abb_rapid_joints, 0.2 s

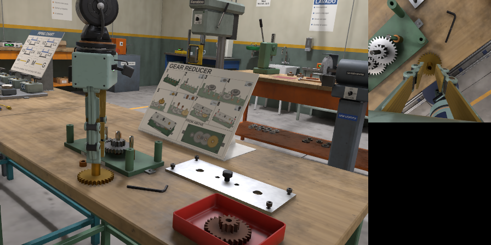R joints 25 23 136 0 21 22, 490 -213 74, 0 0 -100, -73 -68 0, 36. Torso joints 81. Base. Camera 37 -883 356, 74 63 -24, 66 -75 7
MoveAbsJ [24.9,23.5,136.0,0.2,20.5,22.1], vmax, fine, tool0;
g_MoveTo 35.5;
Set_torso [81.1];
Set_base [0.0,0.0,0.0];

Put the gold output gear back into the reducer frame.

MoveAbsJ [24.9,25.2,136.7,0.2,17.9,22.0], vmax, fine, tool0;
Set_base [-0.1,-0.1,0.0];
